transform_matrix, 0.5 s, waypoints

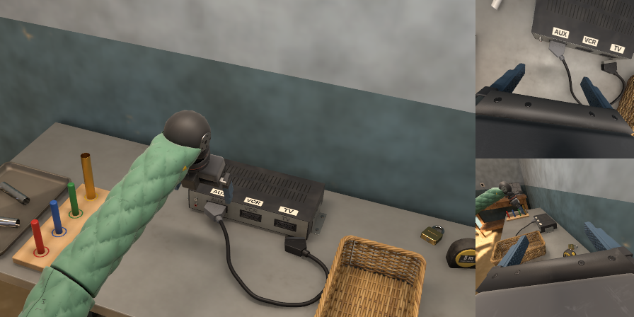R 771 -8 294, 39 92 -7, 91 -38 15, 110. L 740 699 155, 36 1 -93, 1 -100 -1, 110. Camera -183 301 976, 76 26 -59, 35 -94 3
right matrix: -0.110 0.913 0.392 0.771 0.127 -0.378 0.917 -0.008 0.986 0.151 -0.074 0.294; gripper: 0.110
left matrix: 0.933 0.008 0.361 0.740 0.005 -1.000 0.010 0.699 0.361 -0.007 -0.933 0.155; gripper: 0.110

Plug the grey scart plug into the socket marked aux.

done
